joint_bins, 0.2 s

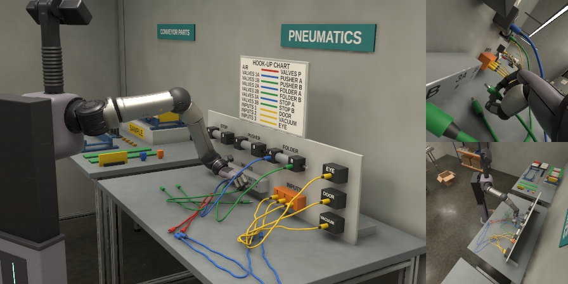R joints 110 42 10 81 71 76 -13, 441 -526 902, 10 -50 -86, -46 -79 41, 3, tips 16 27 90, 15 47 92, 6 38 52, -9 37 47. Torso joints 824. Base. Camera -1099 -1292 1488, 84 49 -23, 51 -86 1

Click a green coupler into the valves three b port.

125 127 130 121 131 126 118 0 128 128 128 128 128 128 128 128 128 128 128 128 128 128 128 128
